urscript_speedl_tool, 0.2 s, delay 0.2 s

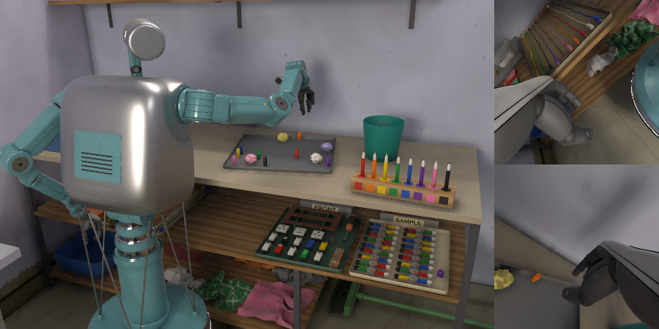R 232 547 1916, 2 100 -1, 59 0 80, 16, tips 15 25 124, 15 68 125, 6 44 74. L -676 978 1634, -10 97 -24, -39 -26 -89, 46, tips 15 -16 124, 21 -77 125, 4 -77 125. Base. Camera 1456, -1 38 93, 100 4 0

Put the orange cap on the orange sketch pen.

speedl(in_tool([0.077, 0.033, 0.119, -0.04, -0.40, -0.36]), a=5) # right
rq_move(211) # right
set_thumb([0.000, 0.000, 0.000]) # right
set_index([0.000, 0.000, 0.000]) # right
set_middle([0.000, 0.000, 0.000]) # right
speedl(in_tool([0.000, 0.000, 0.000, 0.00, 0.00, 0.00]), a=5) # left
rq_move(132) # left
set_thumb([0.000, 0.000, 0.000]) # left
set_index([0.000, 0.000, 0.000]) # left
set_middle([0.000, 0.000, 0.000]) # left
set_base([0.000, 0.000, 0.00])
